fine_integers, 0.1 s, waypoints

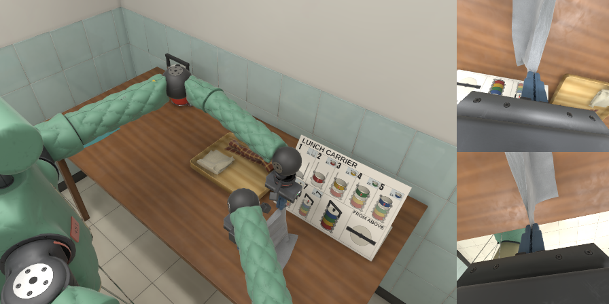R 587 -207 959, 0 0 -100, 37 -93 0, 2. L 776 -131 975, 1 0 -100, -37 93 0, 2. Base. Camera 275 -745 1931, 33 66 -68, 89 -45 -1
58748,-20701,95887,30824,5905,7,180,77594,-13115,97459,-5913,30793,23,161,0,0,0

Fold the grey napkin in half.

57642,-17955,93981,30841,5993,59,386,76520,-10413,95653,-5873,30870,205,364,11,-12,-6
